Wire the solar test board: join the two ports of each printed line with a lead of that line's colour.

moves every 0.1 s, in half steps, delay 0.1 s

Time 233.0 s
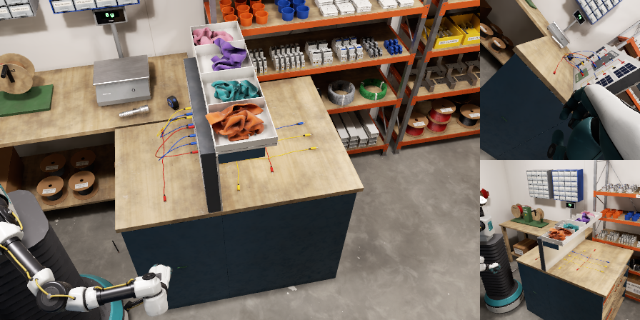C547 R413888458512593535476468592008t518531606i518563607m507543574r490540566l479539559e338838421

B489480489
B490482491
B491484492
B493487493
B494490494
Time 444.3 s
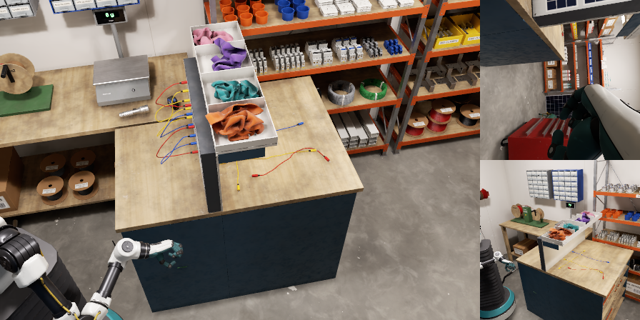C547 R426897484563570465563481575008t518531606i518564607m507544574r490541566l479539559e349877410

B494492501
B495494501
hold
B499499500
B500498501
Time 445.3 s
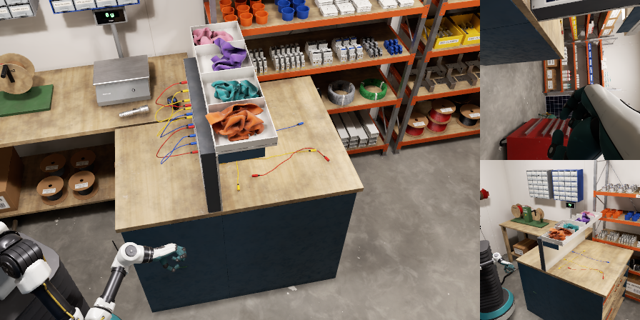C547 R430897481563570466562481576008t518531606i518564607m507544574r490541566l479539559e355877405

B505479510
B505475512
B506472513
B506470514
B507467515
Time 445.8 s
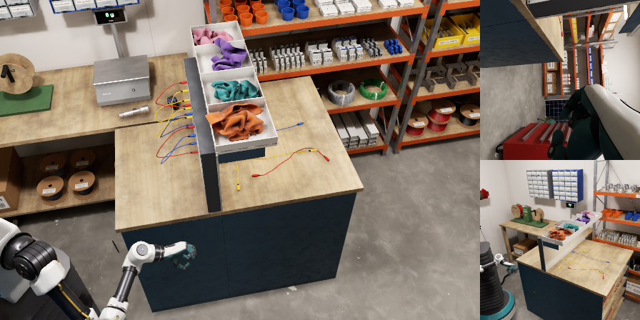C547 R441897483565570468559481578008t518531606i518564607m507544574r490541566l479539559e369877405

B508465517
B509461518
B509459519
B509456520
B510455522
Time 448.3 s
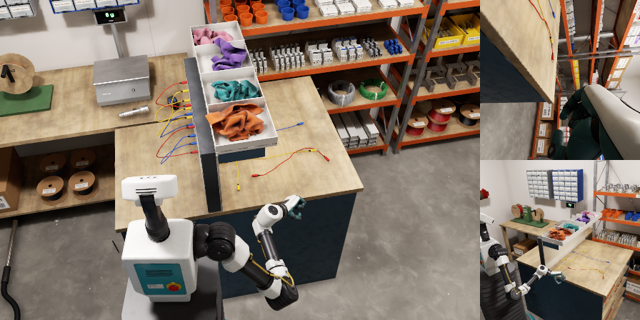C547 R553897540572570499520481596008t518531606i518564607m507544574r490541566l479539559e525877441

B514441528
B513443526
B512444526
B512445526
B512447525
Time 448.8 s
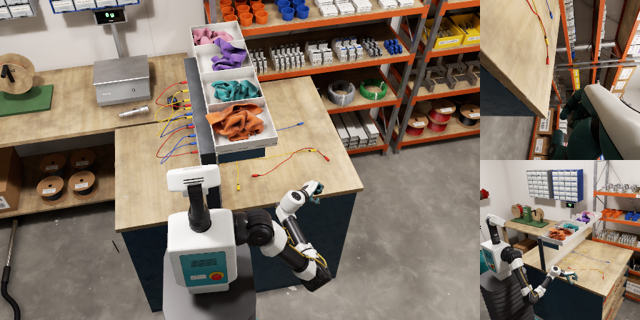C547 R576897562571570507509481598008t518531606i518564607m507544574r490541566l479539559e556877458

B512448524
B511451523
B510454522
B510455521
B509458520
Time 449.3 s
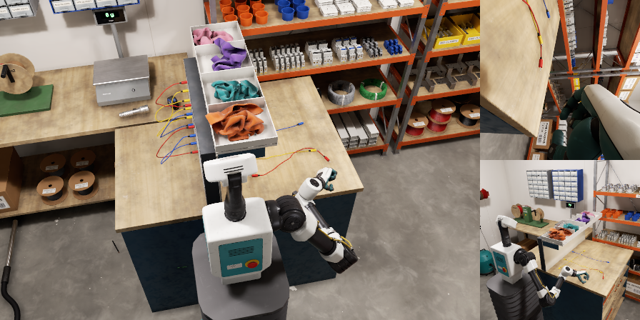C547 R592897581570570514500481598008t518531606i518564607m507544574r490541566l479539559e581877475

B509460519
B508463517
B507465516
B507468515
B506471514
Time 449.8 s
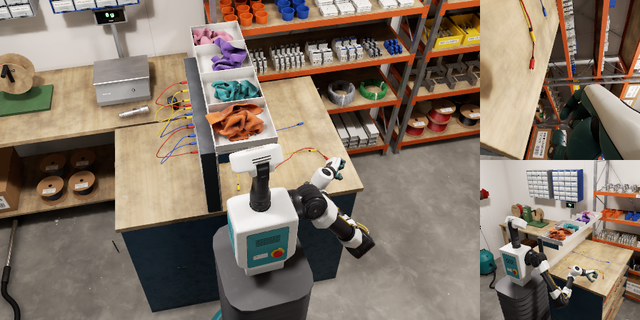C547 R604897596569570518494481598008t518531606i518564607m507544574r490541566l479539559e600877490

B506474512
B505477511
B504480509
B503483508
B503487506
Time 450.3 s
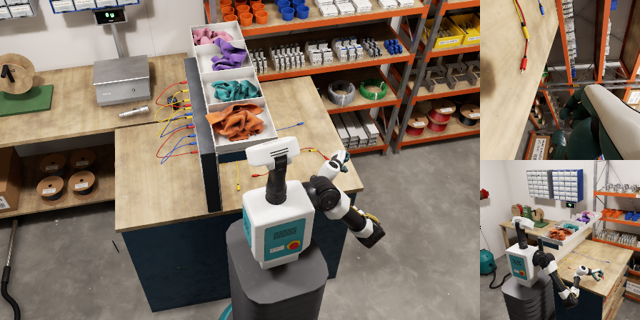C547 R610897607569570521489481598008t518531606i518564607m507544574r490541566l479539559e611877500

B502490505
B501493503
hold
hold
hold
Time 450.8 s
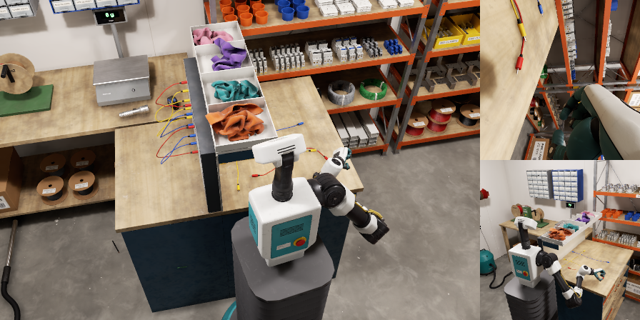C547 R613897610568570522488481597008t518531606i518564607m507544574r490541566l479539559e615877504

hold
hold
hold
R484496510506494504500
R468494522514488510500
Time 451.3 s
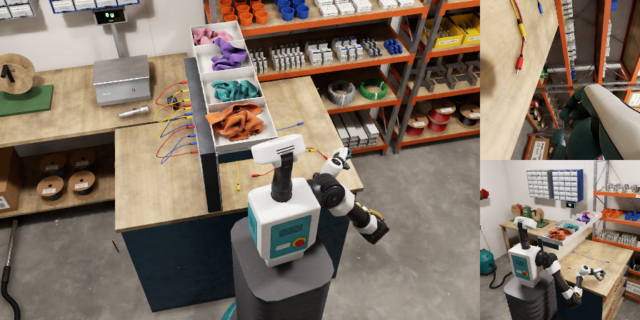C547 R613897610568570522488481597008t518531606i518564607m507544574r490541566l479539559e615877504

R441492547520484514500
R421490563523482515500
R429492556520482514500
R452494537517484511500
R478496516511490507500
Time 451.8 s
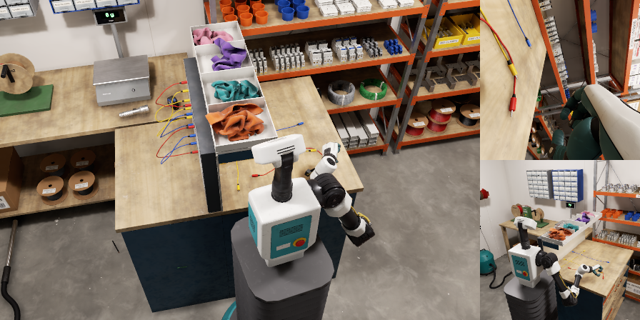C547 R598896622556572542478464591008t518531606i518564607m507544574r490541566l479539559e603885507

hold
R500498500
hold
R498498501501502502500
R496496501498510507500
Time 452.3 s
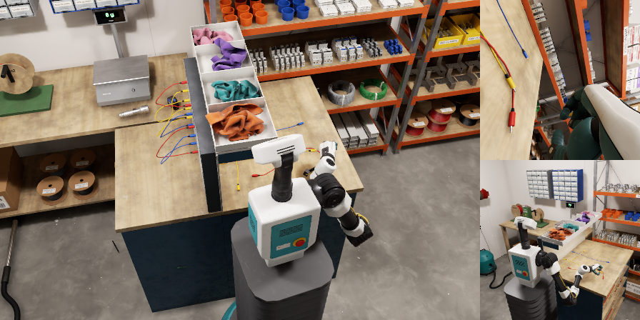C547 R596896625552571548476459588008t518531606i518564607m507544574r490541566l479539559e602885507

R497498503498520513500
R498502511497534522500
R499508520496544529500
R497512527493548532500
R498518530493550534500
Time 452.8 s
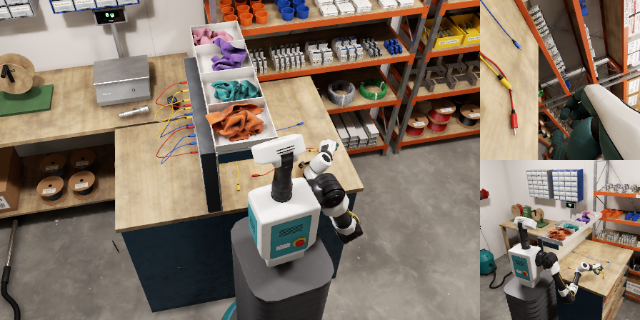C547 R596897626549580535503459591008t518531606i518564607m507544574r490541566l479539559e592889513

R500522534495552534500
R502524533495552534500
R501526532495550534500
R502528529495550534500
R503532525495550534500
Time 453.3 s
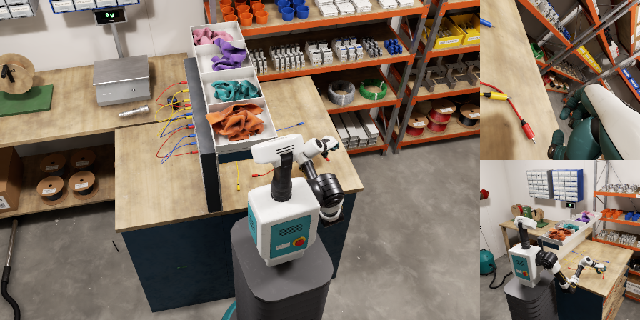C547 R595905634532594511554473580008t518531606i518564607m507544574r490541566l479539559e578887533

R503534520495548532500
R502530510494540525500
R501520504496528518500
R501508497499514509500
hold
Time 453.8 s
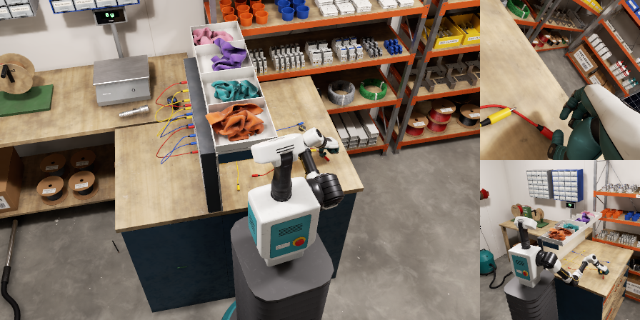C547 R595913638508600498584494554008t518531606i518564607m507544574r490541566l479539559e574881546

R499496498
hold
R497496499
hold
hold
R501496496
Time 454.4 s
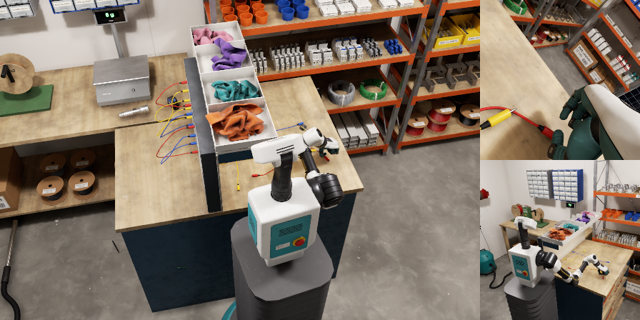C547 R595914638507600498585495552008t518531606i518564607m507544574r490541566l479539559e573881547

R500496494
hold
hold
hold
R499504496
R499514496
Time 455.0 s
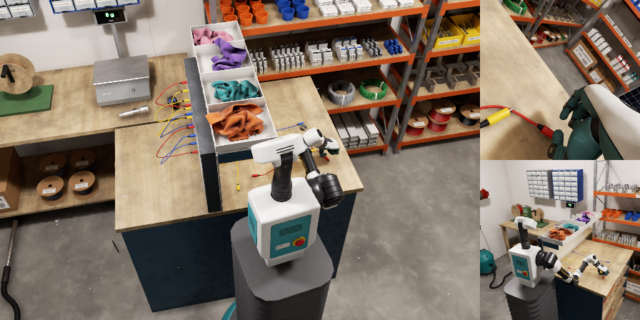C547 R595914638507600498585495552008t518531606i518564607m507544574r490541566l479539559e574881546

R499522496
R499526496
R499528496
R499526496
R497518499
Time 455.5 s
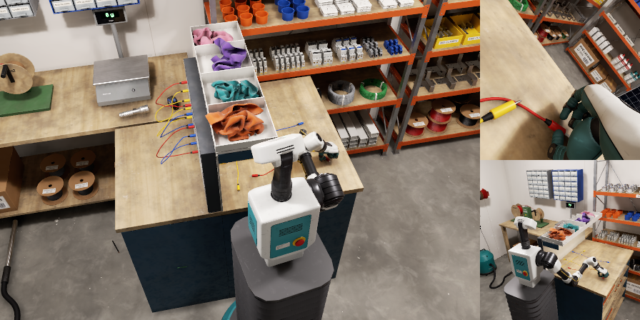C547 R595921638507600498585495552008t518531606i518564607m507544574r490541566l479539559e573882545

R497510499
R499502498
hold
Rt500499501
hold
Rt500504501i500496500
hold
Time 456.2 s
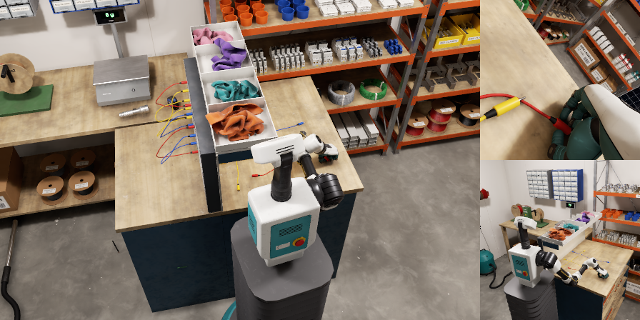C547 R595923638507600498585495552008t518531606i518564607m507544574r490541566l479539559e573882545

Ri501495500
Rt500502500i501495500
R499500498t500497500i500499500
Rt500503498i500496498m500500499r500500499l500500499
Rt501508495i501492495m500500497r500500497l500500497
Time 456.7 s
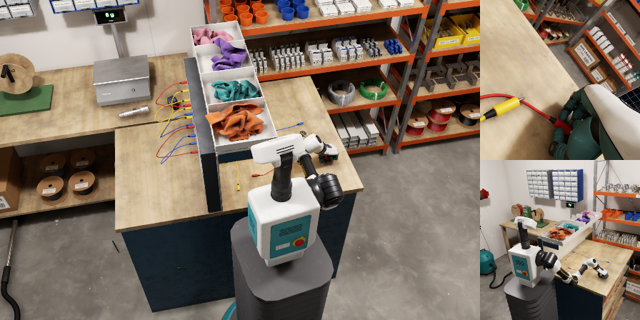C547 R595923638507600498585495552003t518533606i518559608m507544574r490541566l479539559e573882545

Rt501512494i502489494l501500497
R499498498m500500497r500500497
R506494504t501512495i502488494m500500497r500500497l501501498
R516490515m500500497l501500498
R534476535m500500497r500500497l500500498
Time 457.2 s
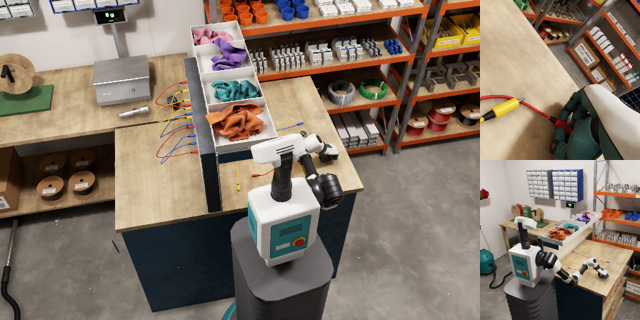C547 R596923638507600498585495552000t517536605i518558607m507544569r490540562l479540556e573882545

R543460548t502512494m500500497r500500497l500500498
R537438550501498502500
R523424539500496500500m500500497r500501497l500501498
R507410519502492499500
R497408497502486499500
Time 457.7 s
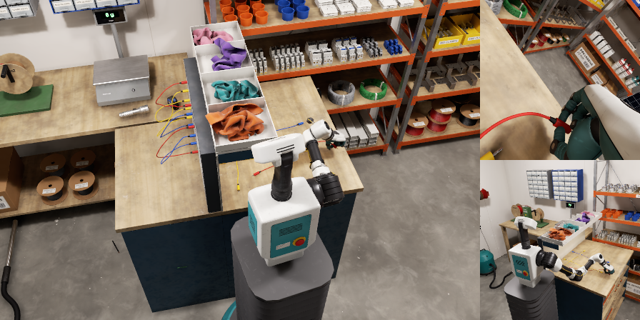C547 R604913649507600498585495553000t517536605i519557607m507544565r490541558l479540553e576873556

R495416468500478500500m500501498r499501499l500501499
R501434444500474500500
R509456424500470500500
R515480414500468500500r500501499
R521506411500468500500
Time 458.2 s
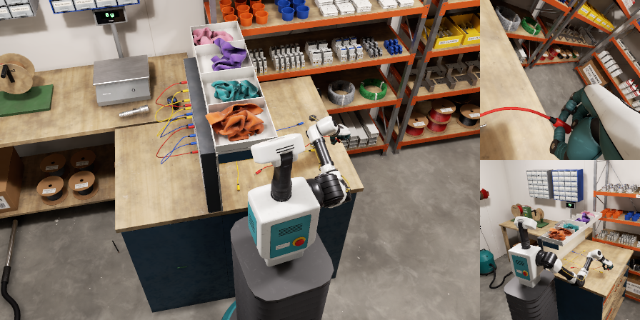C547 R605894638507600501570494571000t517536605i519557607m507545563r490542556l478542551e588876548

R525524416498468501500
R526544425498470501500
R524558438499474503500
R520568455499480503500
R514570469500488500500
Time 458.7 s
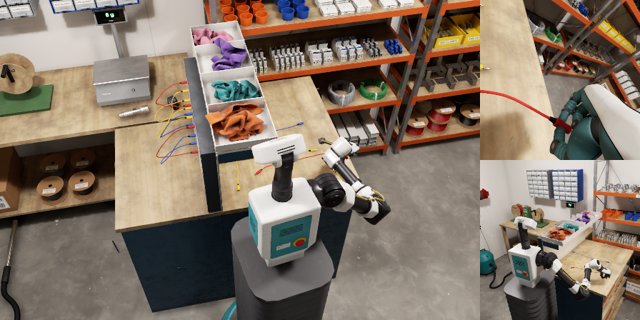C547 R612905619507600502550495587000t517536605i519557607m507545563r490543556l478542551e619870522

R508564482500494500500
R503556490
R501542497
R502534499
R500522500
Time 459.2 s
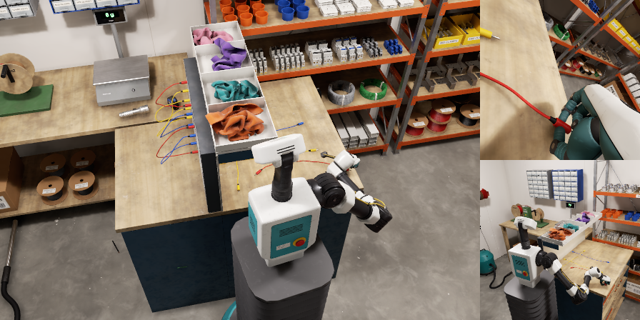C547 R614920616507600502546495589000t517536605i519557607m507545563r490543556l478542551e619872514

R499514498
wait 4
R498498501
hold
hold
R498496501
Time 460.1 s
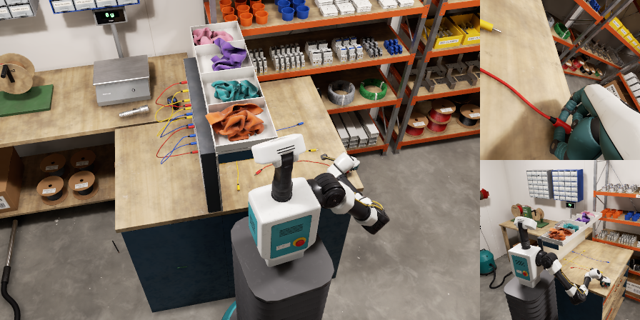C547 R615923616507600502546495589000t517536605i519557607m507545563r490543556l478542551e617874513

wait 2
R498498501t502509496i502491495
Rt501503499i501497499
Rt500499500i500501500
Rt499497500i499503500
Rt500495500i499504499
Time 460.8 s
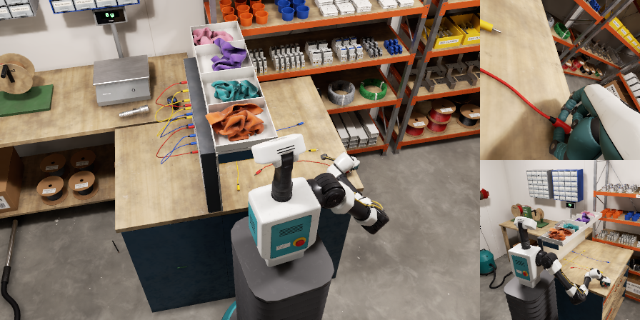C547 R615923616507600502546495589003t518535606i519559608m507545563r490543556l478542551e617874514

Rt499490501i498509499m500499505r500500503l500499501
Rt500492502i499508500m500499506r500499504l501498505
Rt500496500m500500506r500498507l500499504
Ri500501501m499500506r500499504l500499503
Rm499500505r500500504l500500502
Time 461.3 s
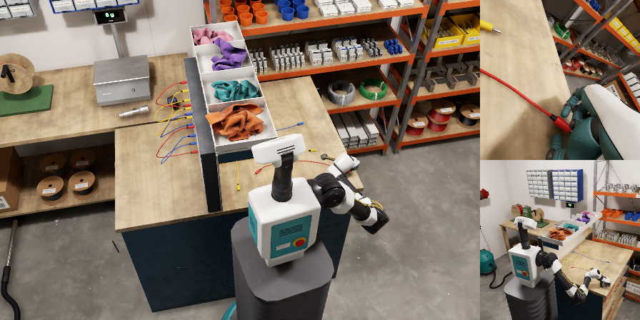C547 R615923616507600502546495589016t517525606i517568607m507544569r490541561l478540555e617874514

R497496499m500499504r500500502
R497488499r500500502l501500502
R497480499m500500501r500500502
R498470501m500500501r500500502l500500502
R498464501
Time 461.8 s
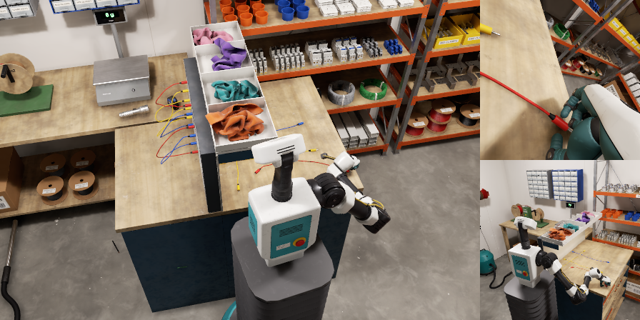C547 R615921616507600502546495589015t517526606i517568608m506543574r490541565l479540558e618873514

R497460499r500499501l500500501
R497460499
R498474501
R498490501
hold
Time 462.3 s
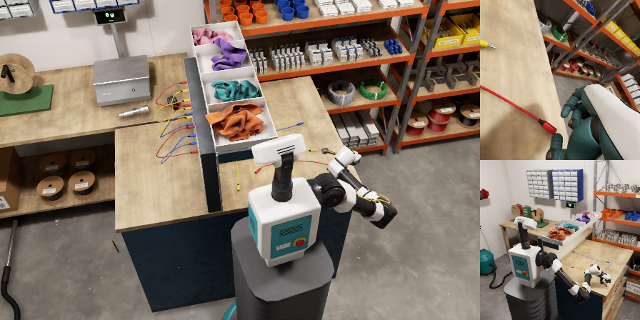C547 R615913616507600502546495589015t517526606i517568608m506543574r490540566l478540559e624867515

hold
R493496505499494492500t500505501i500495500
R485492512496488482500
R467486531494484472500t500503500i500499499
R447482553493480464500t500502498i500497498m500500499r500500499
R425476574492476460500t500501500i500499500m500501500r500500499
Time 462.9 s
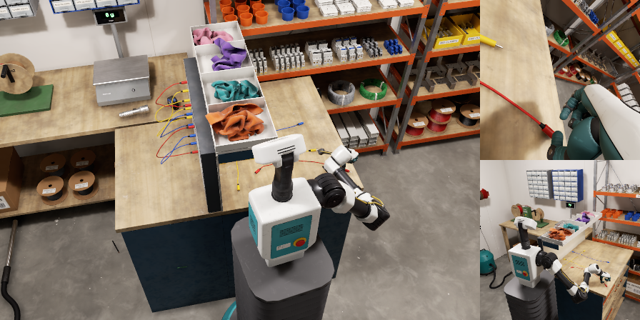C547 R612912619518598501539492592009t517530607i518564608m506543574r490540566l478540559e614875518

R413472587492476460500t500501499i501495499m500500499
R406474594494476460500t500500501i500500501m500500501r500500501
R408480593493476458500r500500501
R413496587492474456500
R420514578492472454500
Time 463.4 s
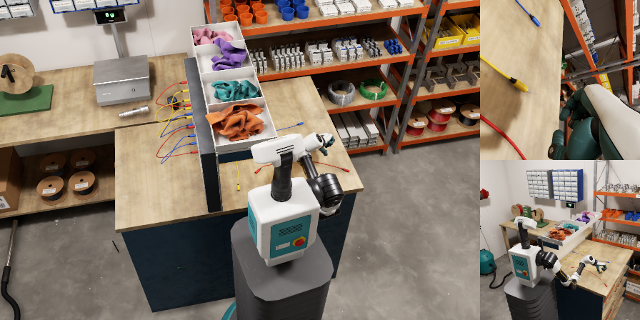C547 R592906641551586501515489598007t517531606i518563608m506543574r490540566l478540559e573885540

R444534552495476462500
R473540525496482472500
R495530504499490485500
hold
hold
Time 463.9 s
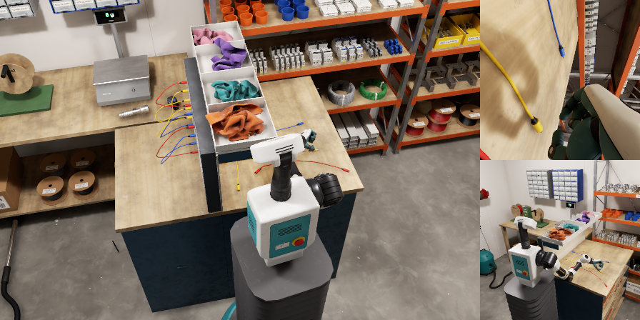C547 R580912654573568508495494600007t517531607i518563608m506543575r490540566l478540559e558881547

hold
R499498498
hold
R499502498
R499510496500498500500
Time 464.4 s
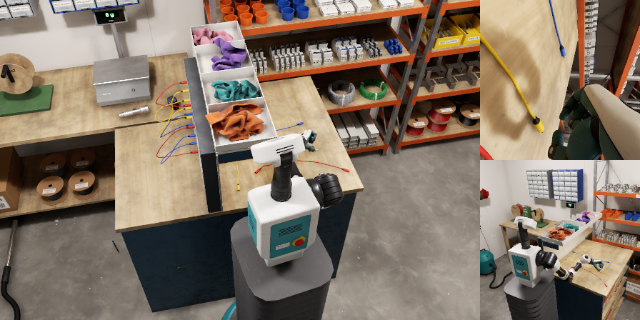C547 R580913654573568509495493600007t517531607i518563608m506543575r490540566l478540559e558881547

R499518496500496500500
R499524496500494500500
R499526496
R499526496500498500500
R499522498
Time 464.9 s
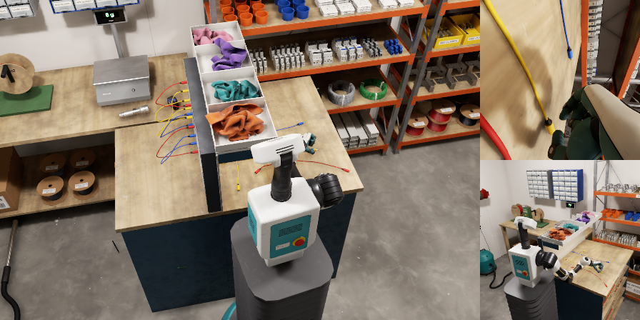C547 R580918654572568511492493599007t517531607i518563608m506543575r490540566l478540559e559882546

R499516498
R499508498
R499504498500498500500
R499502498
Rt503499501
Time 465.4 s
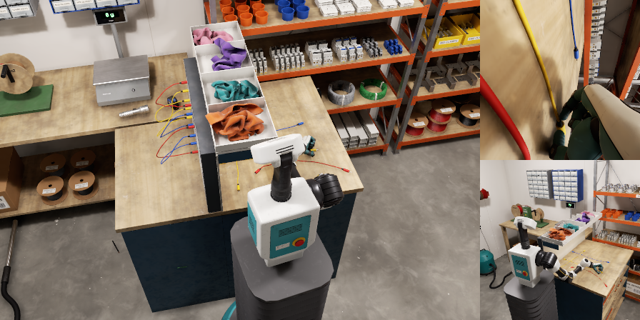C547 R580922654572568511491493599007t516531606i518563608m506543575r490540566l478540559e559881546

hold
Rt502504501i501495500
hold
Ri500495500
Rt501503500i500495500
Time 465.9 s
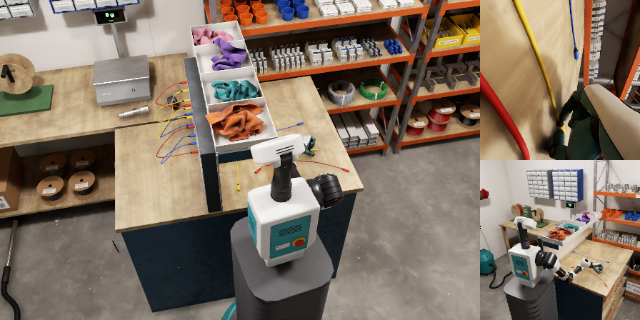C547 R580922654572568512490493599004t516533606i518560608m506543575r490540566l478540559e559882546

Rt502502498i501495497m500500499r500500499
Rt503512492i503487491m500500497r500500497l501500498
Rt504521486i505479484
Rt504524484i505478483m500500497r500500497l501500497
R498496494t504525484i505476483m500500497r500500497
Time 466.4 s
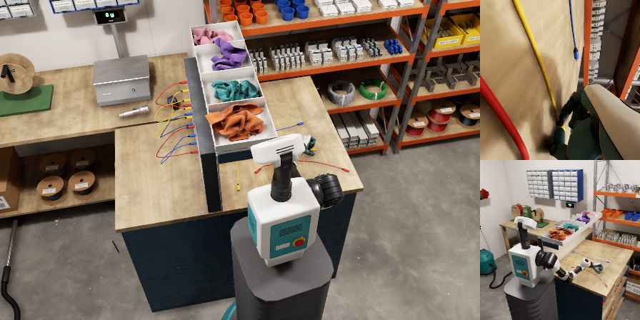C547 R580922654572568512490493599002t517534605i519558607m506544572r490540564l479540558e559882546

R500484494m500500497r500500497l500500498
R504456492499500496500m500500497r500500497l500500498
R509416488499496492500t504522485i505479484m500500497r500500497l500501498
R513390478497490486500t503518489i503483488m500500497l500501498
R519380472493486481500t503514492i503487491m500500497r500501497l500501498
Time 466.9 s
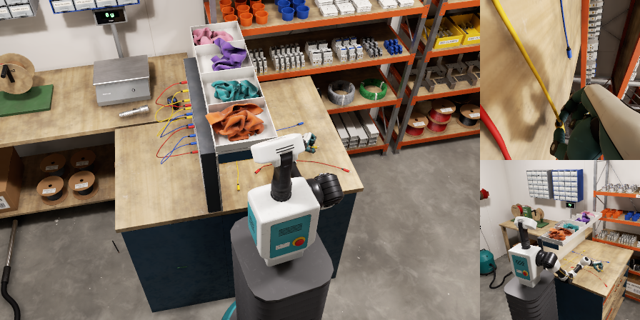C547 R581914653574566512489494599001t517534607i519557609m507544568r490540560l479540554e560883545

R523376468492484477500t502515491i503486490m500500497l500501498
R523380468491484476500t503518489i504483488m500500497l500501498
R524382468490484474500t502520487i504481487m500501498r500501499
R526380467490482472500t503523485i505479485
R528380464490482472500t503522485i505480485m500501499r499501499
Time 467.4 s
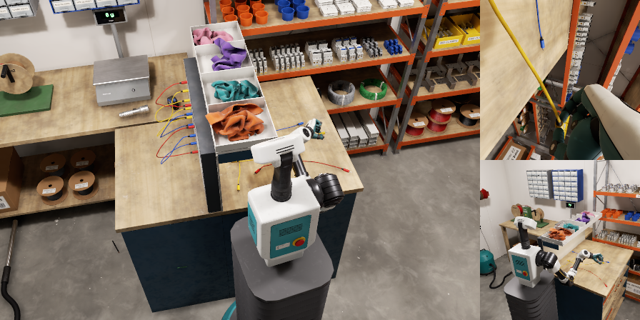C547 R588882646583552520475504597001t518534607i518557608m507544563r490541557l478542551e565884542

R529380464490482472500t502518489i503483488m500501498r499501498l500501499
R529382464490482472500t501514492i503487491
R528382464490480472500t501512493i502488492m500501499r500501499
R529380462489480470500m500500501r500502500
R529382462489480470500l500499500
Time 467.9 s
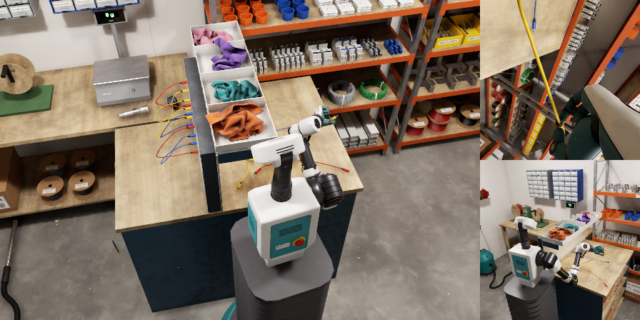C547 R596851637589532531461521590002t517534606i520557608m507545561r490542555l478543550e573881546

R529384462490480472500i497489493
R529388464490482472500
R526398467490482474500
R523410470492484477500
R519420472492486479500t504511495
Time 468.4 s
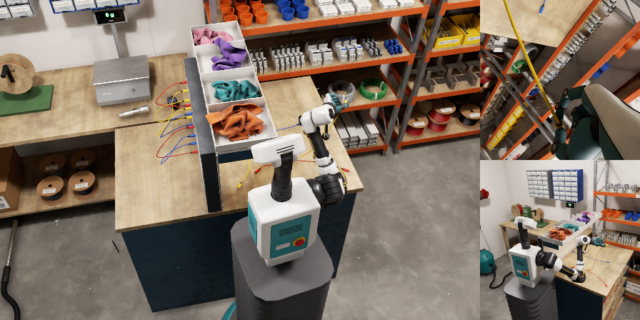C547 R604822629588513545454540579000t516536605i525556608m507545562r490544555l478542550e586871555

R516426475493488481500
R512438481494490483500
R509450484495492487500
R508460487496492489500t505511495i497488492l501500501
R506466487497492491500
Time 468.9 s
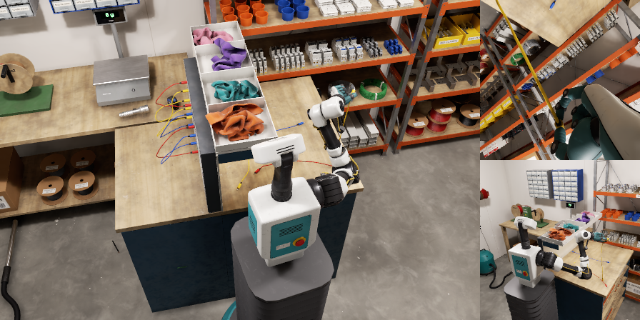C547 R608805624584502554453552571000t516536605i525556608m507545562r490544555l478542550e597859560

R505468490497494492500
R505470490497496492500t502513492i503489493
R503474490497494492500
R501474491497494492500
R505468490496492489500t500512494i496489493
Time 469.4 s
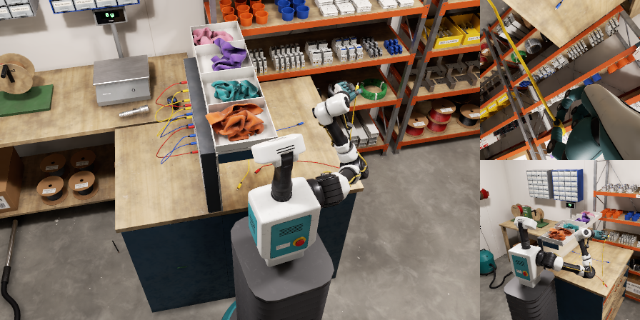C547 R611798622581497559453557567001t520534606i525556608m507545562r490544556l478542551e605853560

R508456487496488482500
R508458487496488482500
R503474490496490489500t504513493i499487491
Ri500488492
R493494498499498498500t503514492
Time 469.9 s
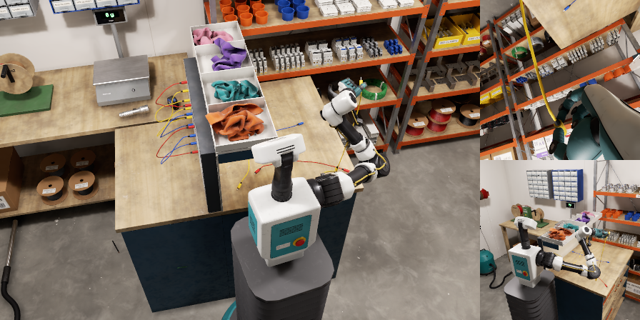C547 R613790619574490566455565561002t518534606i520557608m507545562r490544556l478542551e623840551

Ri502489493e497500503
R491494503t499513493i502490494e492506507
Re493504505
hold
hold
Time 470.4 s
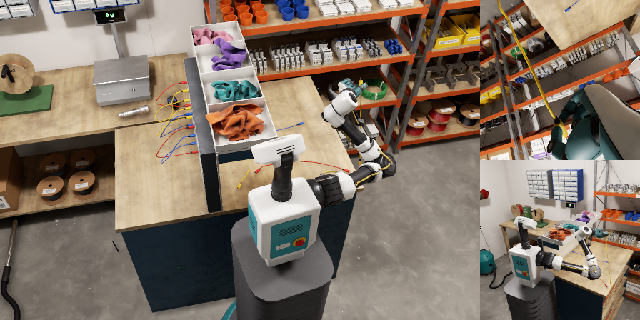C547 R613790619574489567455566560002t521534606i518557608m507545562r490544556l478542551e625838550

hold
hold
hold
hold
hold
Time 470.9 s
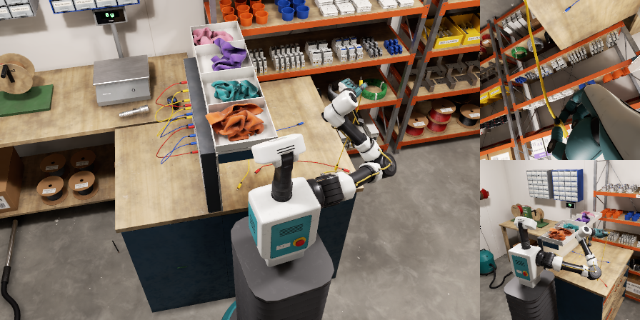C547 R613790619574489567455566560002t520534606i519557608m507545562r490544556l478542551e625838550

hold
hold
hold
hold
Rt498512493
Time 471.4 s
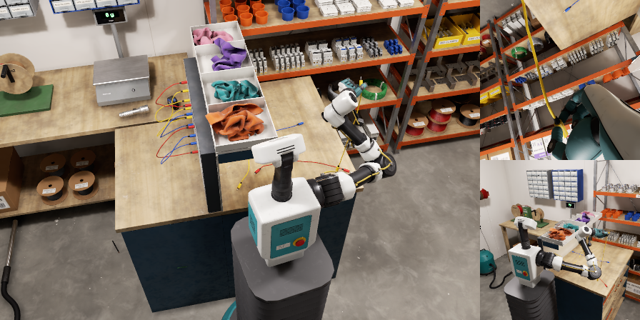C547 R613790619574489567455566560002t520534606i519557608m507545562r490544556l478542551e625838550

hold
hold
hold
hold
hold
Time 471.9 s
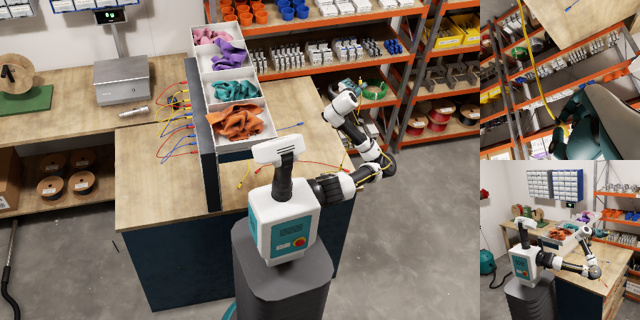C547 R613790619574489567455566560002t519535606i518557608m507545562r490544556l478542551e625838550

hold
hold
hold
hold
hold
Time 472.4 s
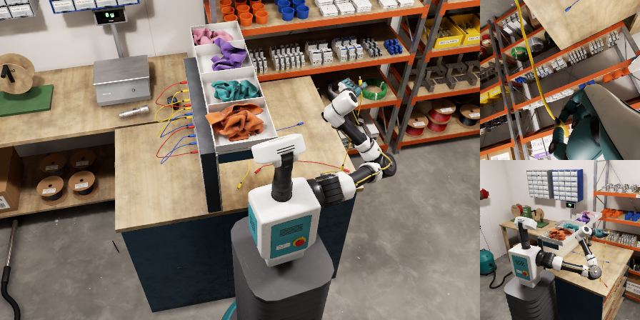C547 R613790619574489567455566560002t518535606i518557608m507545562r490544556l478542551e625838550

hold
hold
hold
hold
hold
